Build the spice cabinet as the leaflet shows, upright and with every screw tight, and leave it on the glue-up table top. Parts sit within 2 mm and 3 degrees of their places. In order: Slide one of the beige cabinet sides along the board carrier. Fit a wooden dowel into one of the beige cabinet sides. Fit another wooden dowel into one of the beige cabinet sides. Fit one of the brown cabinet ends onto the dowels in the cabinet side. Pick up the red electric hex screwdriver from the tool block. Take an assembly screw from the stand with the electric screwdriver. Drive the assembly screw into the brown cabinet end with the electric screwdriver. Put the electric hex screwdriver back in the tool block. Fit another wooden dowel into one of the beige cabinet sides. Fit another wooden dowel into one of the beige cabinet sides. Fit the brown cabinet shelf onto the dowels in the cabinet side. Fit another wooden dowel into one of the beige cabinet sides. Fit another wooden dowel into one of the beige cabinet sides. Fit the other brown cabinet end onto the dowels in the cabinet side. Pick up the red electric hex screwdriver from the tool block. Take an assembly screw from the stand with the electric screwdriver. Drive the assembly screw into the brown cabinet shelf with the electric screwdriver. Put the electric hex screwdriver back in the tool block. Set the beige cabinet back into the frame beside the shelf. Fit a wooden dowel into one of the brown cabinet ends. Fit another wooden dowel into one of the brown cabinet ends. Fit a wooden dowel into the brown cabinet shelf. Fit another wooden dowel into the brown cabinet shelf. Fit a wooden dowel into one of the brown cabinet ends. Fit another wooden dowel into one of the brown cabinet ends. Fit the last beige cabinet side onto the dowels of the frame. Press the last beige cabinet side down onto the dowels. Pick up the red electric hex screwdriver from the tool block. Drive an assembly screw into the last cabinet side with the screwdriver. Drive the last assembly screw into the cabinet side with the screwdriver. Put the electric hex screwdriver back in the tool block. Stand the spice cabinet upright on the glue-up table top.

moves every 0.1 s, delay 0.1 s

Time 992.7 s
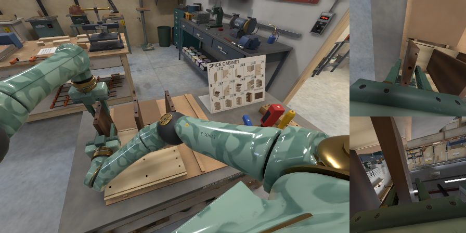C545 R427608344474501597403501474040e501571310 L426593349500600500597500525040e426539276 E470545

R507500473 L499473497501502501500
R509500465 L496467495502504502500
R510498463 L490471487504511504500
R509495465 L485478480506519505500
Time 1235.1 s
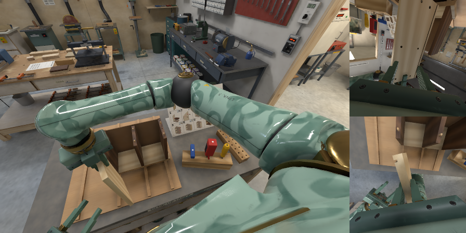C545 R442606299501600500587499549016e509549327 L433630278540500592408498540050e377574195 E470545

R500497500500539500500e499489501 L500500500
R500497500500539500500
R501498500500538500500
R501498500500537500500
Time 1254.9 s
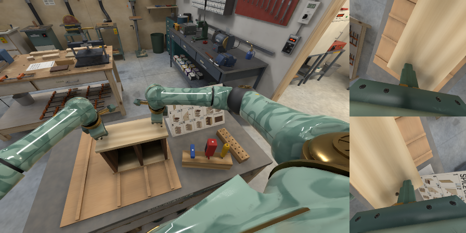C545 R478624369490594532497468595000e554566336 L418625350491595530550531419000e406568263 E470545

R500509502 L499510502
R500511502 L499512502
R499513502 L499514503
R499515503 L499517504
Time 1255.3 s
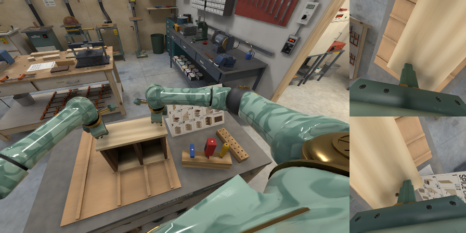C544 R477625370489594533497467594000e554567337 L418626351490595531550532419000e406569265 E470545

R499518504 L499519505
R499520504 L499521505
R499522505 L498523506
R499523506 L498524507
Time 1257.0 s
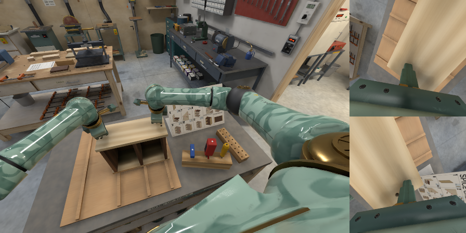C545 R479623369490594532497468595000e557565336 L418624348490595530552531420000e403568260 E470545

R537473484495501499540 L487488451502484498500
R547487481493502498540 L485494442502482498500
R549502483492503498540 L485496445502482498500
R550512484492503498540 L487499456501485498500
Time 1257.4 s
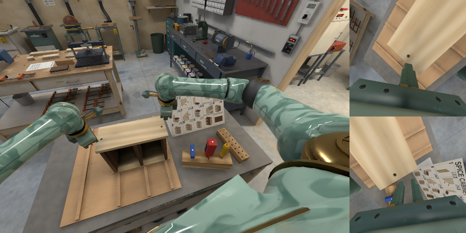C545 R494615364492597525498475597044e572560336 L412619330485594531569532435000e388570245 E470545

R550515484492502498537 L491500468500489499500
R550516482492502497500 L496500481500494500500
R551516482493502497500
R550515482493502497500
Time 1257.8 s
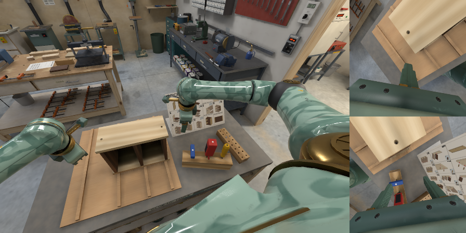C545 R512620358495599516501484599081e586559330 L409619318482594530577532445000e384570238 E470545

R548515483492503497500
R549515484492503497500
R548514484493502498500
R539511486494502498500
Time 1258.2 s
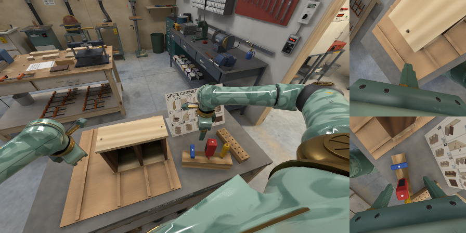C545 R533627351499600505504495600081e600555322 L409619318482594530577532445000e384570238 E470545

R528508490496501499500
R514504495498501499500
hold
hold
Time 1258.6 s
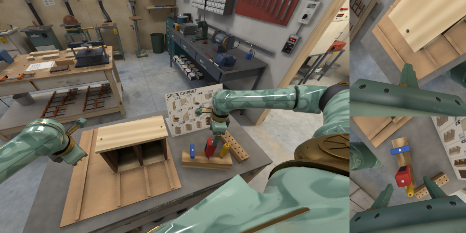C545 R546630346501600499506501600081e607551316 L409619318482594530577532445000e384570238 E470545

R500500500
hold
hold
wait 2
R500505496501499501500
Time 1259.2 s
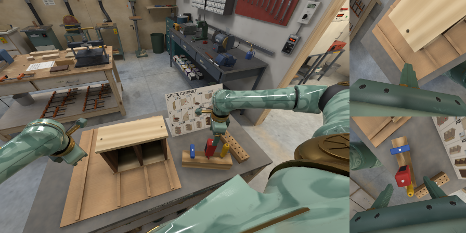C545 R546630346501600499506501600081e607552316 L409619318482594530577532445000e384570238 E470545

R500512493
R500519492502499501500
R500524493502499501500
R500527495
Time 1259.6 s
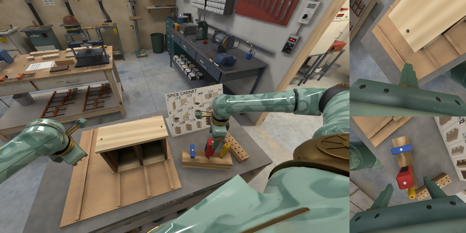C545 R546636344500600501505499600081e607554316 L409619318482594530577532445000e384570238 E470545

R500527498
R500522499
R500516499
R500508500
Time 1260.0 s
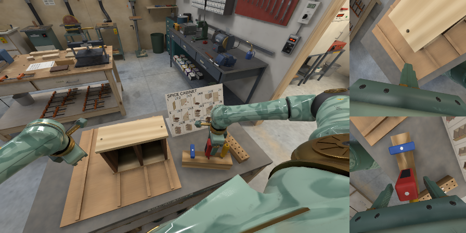C545 R546647343499600501504499600081e605558316 L409619318482594530577532445000e384570238 E470545

R500502500501500500500
hold
hold
hold
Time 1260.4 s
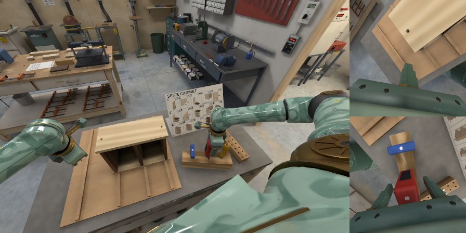C545 R545648343499600502504498600081e605558316 L409619318482594530577532445000e384570238 E470545

R500500499500500500460
R500500499500500500460
R500500500500500500460
R500499500500500500460
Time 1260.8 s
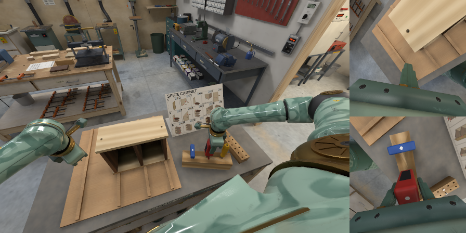C545 R545648343499600502504498600042e605558316 L409619318482594530577532445000e384570238 E470545

hold
hold
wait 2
R500492500
R500483500
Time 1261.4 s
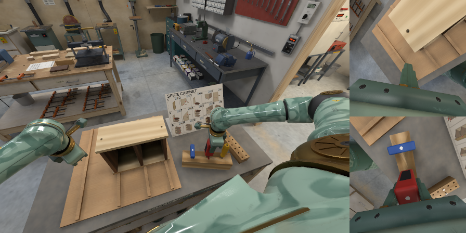C545 R545648343499600502504498600042e605558316 L409619318482594530577532445000e384570238 E470545

R500472500
R500464500
R500460501
R502462506500501500500
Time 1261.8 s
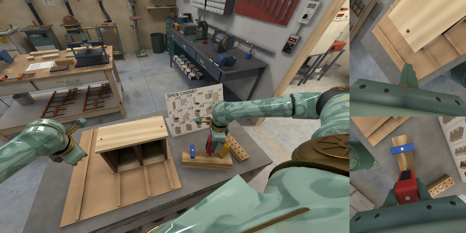C545 R546636343499600502504498600042e608552315 L409619318482594530577532445000e384570238 E470545

R507476523500502500500
R512489539500503500500
R515497548500504500500
R517500547500504500500
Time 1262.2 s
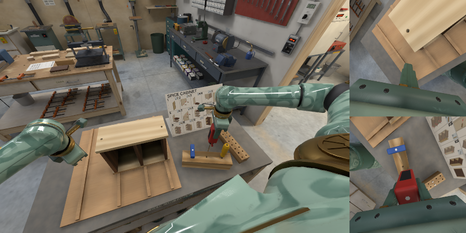C545 R549628355499600501508499600042e607551316 L409619318482594530577532445000e384570238 E470545

R522501544501505500500
R528501541501505500500
R536501534501505500500
R542501527501505499500
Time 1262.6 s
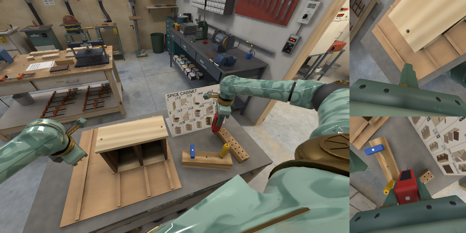C545 R559629373499600501514500599042e605553318 L409619318482594530577532445000e384570238 E470545

R548502519501505499500
R549502512500505499500
R541500506500505499500
R530500503
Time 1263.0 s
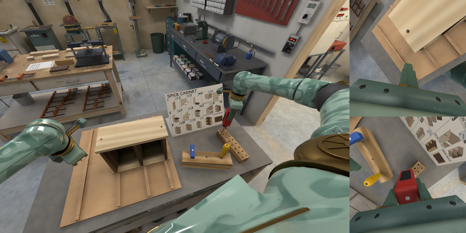C545 R576630380500600501521500598042e606552317 L409619318482594530577532445000e384570238 E470545

R516499502
hold
hold
hold
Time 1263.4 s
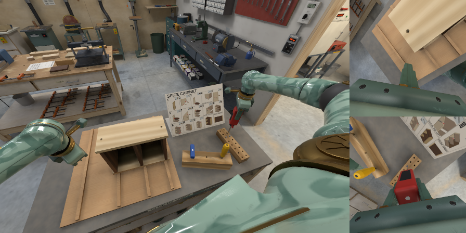C545 R585630381500600501523499597042e608551316 L409619318482594530577532445000e384570238 E470545

hold
R500499499
hold
R500499499500501500500
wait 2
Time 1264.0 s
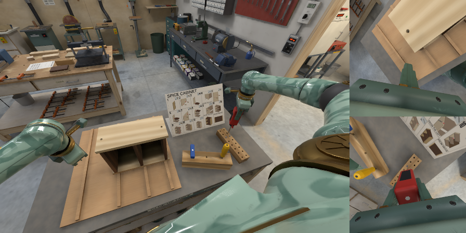C545 R585630381500600501524499597042e608551316 L409619318482594530577532445000e384570238 E470545

R500502499
R499507499500499500500
R499511499e497502503
R499510499e497501503 Le499497501
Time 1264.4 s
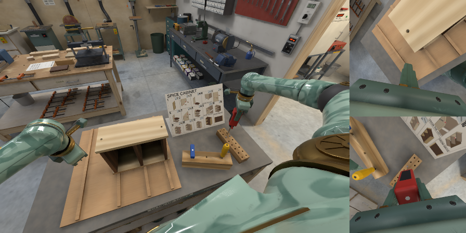C545 R584633381500600500523500597042e607552316 L409619318482594530577532445000e384570238 E470545

R499507499
R500505499
R500504499
R500503499
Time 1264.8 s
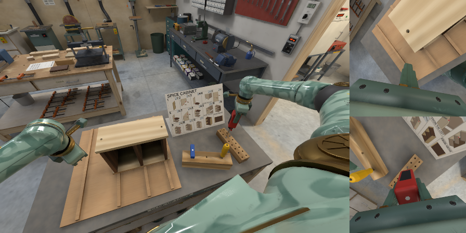C545 R584636381500600501523499597042e606553317 L409619318482594530577532445000e384569238 E470545

R500503499
hold
R500502500
hold
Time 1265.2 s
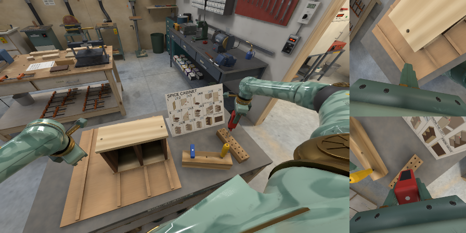C545 R584637381500600501523499597042e606553317 L409619318482594530577532445000e384569238 E470545

R500500499 L500500500
R500498499
R501495500
R500490500
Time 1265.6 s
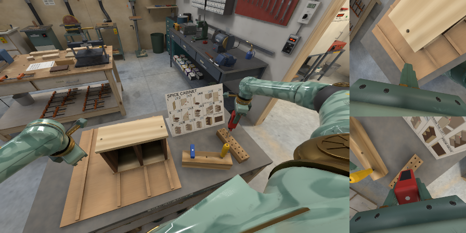C545 R584637381500600500523500597042e606553317 L409619318482594530577532445000e384569238 E470545

R499483499
R499478499
R500476499
R500477499
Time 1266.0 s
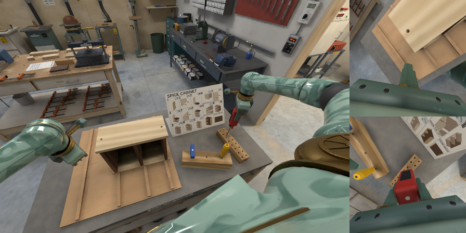C545 R584629381501600501523499597042e608550316 L409619318482594530577532445000e384569238 E470545

R500481499
R500486500
R500492500
hold
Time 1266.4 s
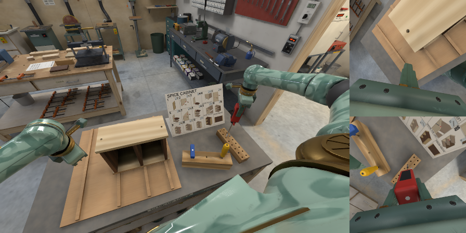C545 R584623381501600500523499597042e609548315 L409619318482594530577532445000e384569238 E470545

hold
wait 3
R490492497 L504501501504502503500
R479485495 L510504503510505507500
R467477493 L518506504516508512500
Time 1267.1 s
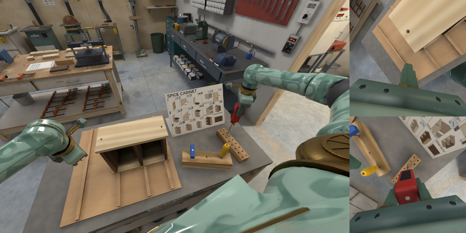C545 R583622380501600500523499597042e609548315 L409619318481593532576534445000e384570238 E470545

R458472490501500501500 L523507505520510515540
R454470489 L525506507521510516540
R454470490 L526506507522510517534
R454469491 L527506506522510518500
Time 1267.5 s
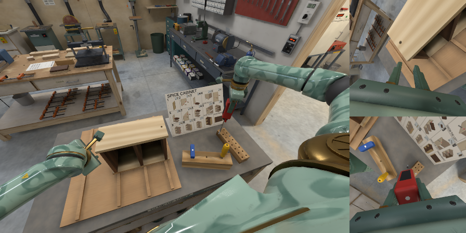C545 R564610377500600502523498597042e607547318 L419623321468573561556566450050e388580235 E470545

R454470490500500501500 L526506506522509519500e516520501
R453470490 L527505505522508519500e519519505
R453469490501500501500e479494517 L528504504522508519500e522520506
R454469490 L527504504522507520500e524519507
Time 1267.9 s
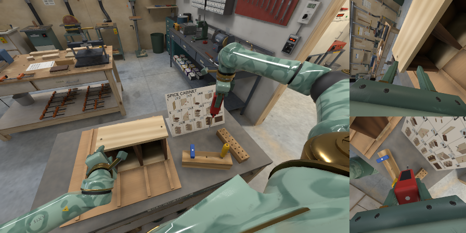C545 R547599373500600502523498597042e601547322 L430625323463544581532589466050e394587235 E470545

R454469490 L526504504521506520500
R454470490500500501500 L523503502517505516500
R454470490501500501500 L517501501512504511500
R454469490 L508500500507502506500
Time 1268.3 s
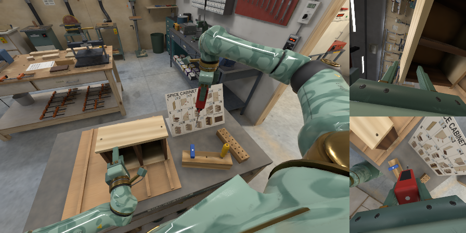C545 R526585369499600503524497597042e587542332 L442627325464506593502600494050e406595238 E470545

R454469490 L502500499
R453471490 L500500499
R452473489
R451479488499500500500
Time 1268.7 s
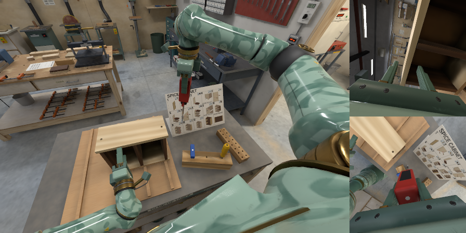C545 R506573365499600504524496597042e571534338 L443627325465501594498600498050e407596239 E470545

R451486488498500500500
R458492490497500499500
R470496492
R485498496499500500500
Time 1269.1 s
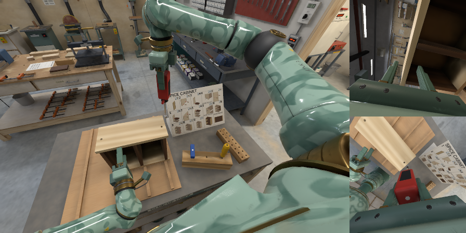C545 R488568361501600501524499597042e557530340 L443627325465501594499600498050e407596239 E470545

R496498498
hold
hold
hold
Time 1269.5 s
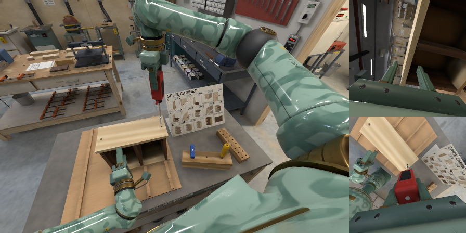C545 R484568360501600500524500597042e552529340 L443627325465501594498600498050e407596239 E470545

hold
hold
hold
hold
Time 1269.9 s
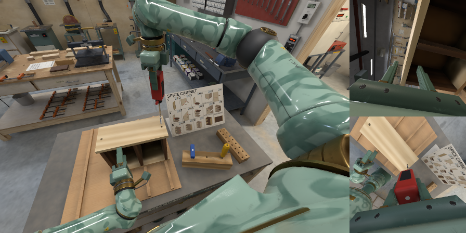C545 R484568360501600500524500597042e553529340 L443627325465501594499600498050e407596239 E470545

hold
L497500504
L494500510
L492500519501500501500
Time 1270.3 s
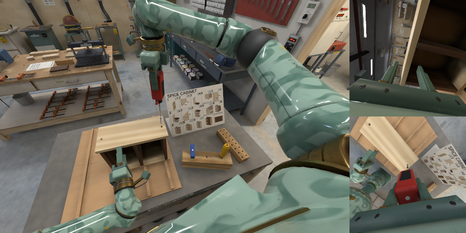C545 R484568360501600500524500597042e553529340 L442627326465501594499600498050e407596239 E470545

L490500525e503491516
L489500528
L489500527
L492500522
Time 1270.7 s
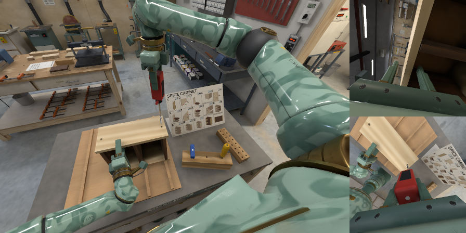C545 R484568360501600500524500597042e553529340 L437628339465500594498600499050e409592246 E470545

L494499515
L497499508
hold
L500500499
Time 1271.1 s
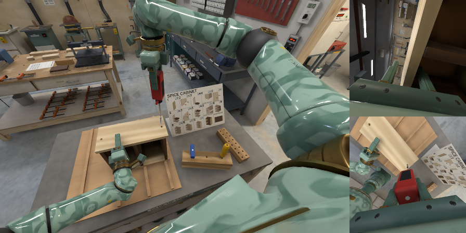C545 R484568360501600500524500597042e553529340 L436628343465500594498600499050e410591248 E470545

L500500499500500500460
L500500499500500500460
L501499499500500500460
L501499499500500500481
hold
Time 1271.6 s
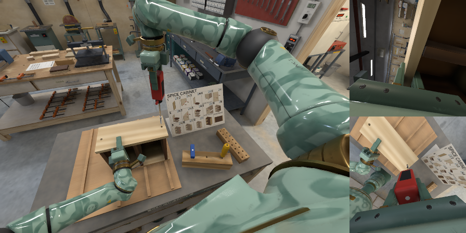C545 R484568360501600500524500597042e553529340 L436628343465500594498600499016e410591248 E470545

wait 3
L501497499
L501496499
hold
hold
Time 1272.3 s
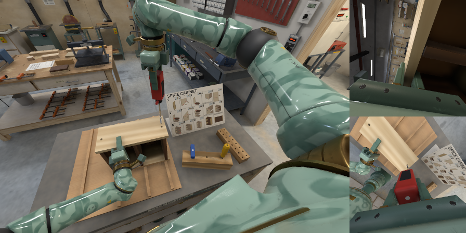C545 R484568360501600500524500597042e553529340 L436628343465501594498600499016e410591248 E470545

hold
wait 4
R502498497
hold
hold
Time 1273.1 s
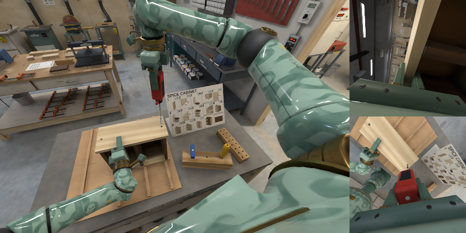C545 R485568359501600500524500597042e553529340 L436628343465501594498600498016e410591248 E470545

hold
R500501497
R501504496
R501506496
R501506497
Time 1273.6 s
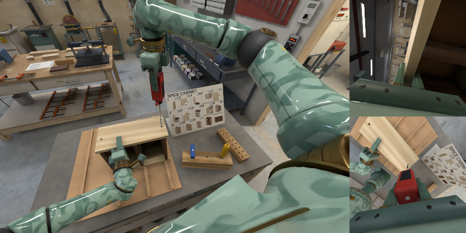C545 R485569359501600500524500597042e554530340 L436628343465501594498600498016e410591248 E470545

R501506497
R501506498
R501505498
R501503498
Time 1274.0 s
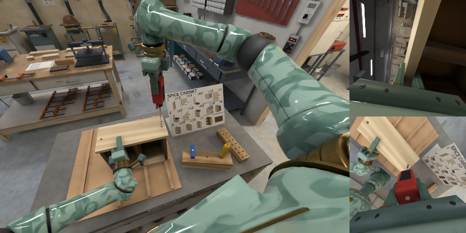C545 R485573359501600500523500597042e554533340 L436628343465501594498600498016e410591248 E470545

hold
hold
R501498498
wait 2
R501501498
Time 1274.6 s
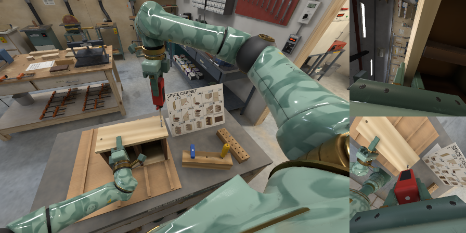C545 R485574359501600500523500597042e554533340 L436628343465501594498600498016e410591248 E470545

R501504498
R501505498
R501505498
R501505498
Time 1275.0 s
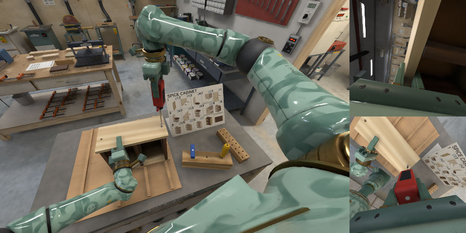C545 R485576359501600500524500597042e554535340 L436628343465501594498600498016e410591248 E470545

R501505498
R501505498 L501497499
R501506499
R501507499500500499500
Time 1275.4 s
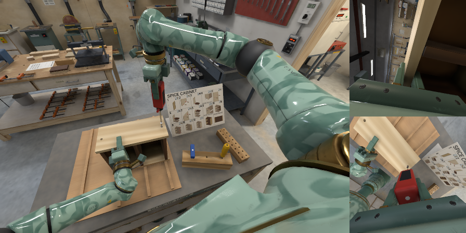C545 R485577359500600500523500597042e554535341 L436628343465500594498600499016e410591248 E470545

R501508500
hold
hold
hold
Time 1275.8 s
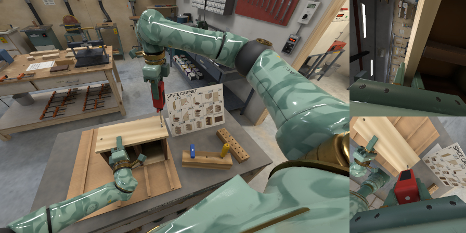C545 R485578359501600500523499597042e554535341 L436628343465500594498600499016e411591248 E470545

R502508499
hold
R501507499
R501507499
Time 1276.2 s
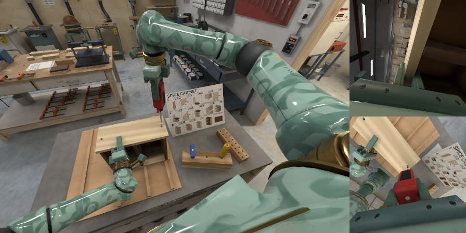C545 R485578359501600500522499597042e554536340 L436628343465500594498600499016e410591248 E470545

R501507499
hold
R501507499
R501507499
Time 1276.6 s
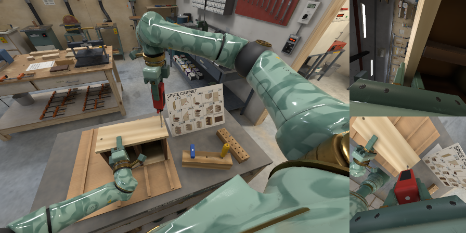C545 R485579359501600500522499598042e554536340 L436628343465500594498600499016e410591248 E470545

R501507499
R501507499
R502507499
R502507499
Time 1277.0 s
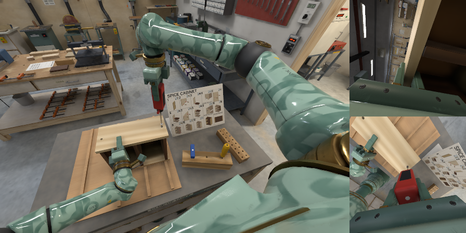C545 R485579359501600501522499598042e554537341 L436628343465500594498600499016e410591248 E470545

R501507499
R501507499
R501507499
R501507499
